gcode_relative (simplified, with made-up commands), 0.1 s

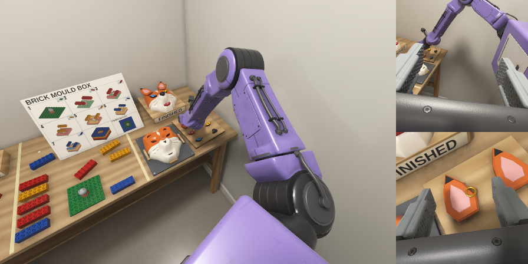R 620 -479 84, 68 -38 -63, -49 -87 0, 73. L 330 259 508, 0 -100 -7, -100 0 -1, 94. Base. Head -45 48. Camera 106 -55 700, 48 -47 -74, -70 -71 0

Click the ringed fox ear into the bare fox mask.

T1 G91 G1 X0.5 Y1.7 Z-8.8 A0.0 B0.0 C0.0 S68.0
